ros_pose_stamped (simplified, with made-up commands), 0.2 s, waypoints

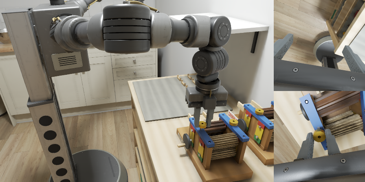R 422 -603 172, 0 0 -100, 95 -32 0, 26. L 552 310 220, 0 0 -100, 0 -100 0, 110. Base. Camera 68 -1049 575, 27 85 -46, 95 -32 -5
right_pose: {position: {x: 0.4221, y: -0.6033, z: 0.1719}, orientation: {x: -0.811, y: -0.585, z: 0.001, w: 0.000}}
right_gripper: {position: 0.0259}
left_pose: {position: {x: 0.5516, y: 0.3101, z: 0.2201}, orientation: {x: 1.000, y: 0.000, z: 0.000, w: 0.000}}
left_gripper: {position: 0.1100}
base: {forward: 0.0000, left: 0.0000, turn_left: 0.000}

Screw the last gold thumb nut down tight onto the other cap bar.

right_pose: {position: {x: 0.4231, y: -0.5982, z: 0.1706}, orientation: {x: -0.811, y: -0.585, z: 0.001, w: 0.001}}
right_gripper: {position: 0.0014}
left_pose: {position: {x: 0.5516, y: 0.3103, z: 0.2201}, orientation: {x: 1.000, y: 0.000, z: 0.000, w: 0.000}}
